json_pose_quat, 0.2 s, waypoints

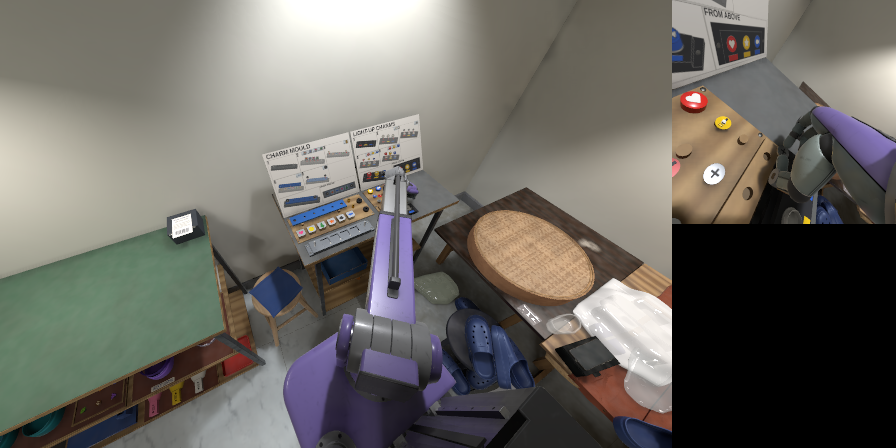R 533 -580 34, 0 -3 -100, -5 -100 3, 0, tips 18 33 103, 18 61 104, 7 33 77, -8 30 70, -17 31 62. Base. Head -31 50. Camera 21 129 814, 54 -33 -77, -52 -85 0
{"arm": {"position": [0.533, -0.580, 0.034], "rotation": [0.015, 1.000, -0.025, 0.000], "gripper": 0.000, "thumb": [0.018, 0.033, 0.103], "index": [0.018, 0.061, 0.104], "middle": [0.007, 0.033, 0.077], "ring": [-0.008, 0.030, 0.070], "little": [-0.017, 0.031, 0.062]}, "base": [0.000, 0.000, 0.000], "head": [-0.549, 0.879]}

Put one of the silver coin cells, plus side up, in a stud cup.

{"arm": {"position": [0.490, -0.571, 0.032], "rotation": [0.008, 1.000, -0.025, -0.002], "thumb": [0.018, 0.034, 0.102], "index": [0.019, 0.059, 0.103], "middle": [0.007, 0.033, 0.078], "ring": [-0.008, 0.030, 0.068], "little": [-0.017, 0.031, 0.063]}, "head": [-0.549, 0.878]}
